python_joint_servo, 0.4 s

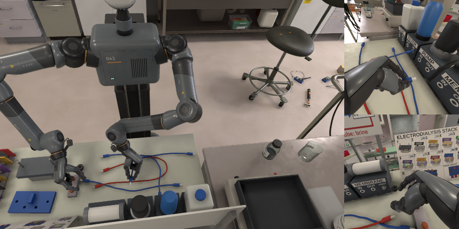R joints 67 87 -124 108 -62 -29 -148, 489 -260 953, 28 62 -73, 90 -43 -1, 19, tips 26 20 124, 26 72 125, 6 40 65, -13 38 59. L joints 67 19 -107 104 33 -98 -148, 470 -31 922, 59 -27 -76, -14 -96 22, 0, tips 27 -38 123, 25 -62 127, 6 -40 65, -13 -38 59. Torso joints 793. Base. Camera 918 36 1937, -61 14 -78, 15 99 6
right.servo_j([1.171, 1.513, -2.168, 1.890, -1.078, -0.505, -2.580])
right.gripper.move(0.019)
right.move_thumb(0.026, 0.020, 0.124)
right.move_index(0.026, 0.072, 0.125)
right.move_middle(0.006, 0.040, 0.065)
right.move_ring(-0.013, 0.038, 0.059)
left.servo_j([1.168, 0.334, -1.863, 1.808, 0.578, -1.716, -2.580])
left.gripper.move(0.000)
left.move_thumb(0.027, -0.038, 0.123)
left.move_index(0.025, -0.062, 0.127)
left.move_middle(0.006, -0.040, 0.065)
left.move_ring(-0.013, -0.038, 0.059)
torso.move(0.793)
base.move(0.000, 0.000, 0.000)

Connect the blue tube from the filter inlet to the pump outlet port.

right.move_index(0.026, 0.071, 0.125)
left.servo_j([1.124, 0.253, -1.783, 1.570, 0.674, -1.708, -2.529])
left.move_thumb(0.027, -0.051, 0.119)
left.move_index(0.023, -0.048, 0.123)
left.move_ring(-0.013, -0.038, 0.060)
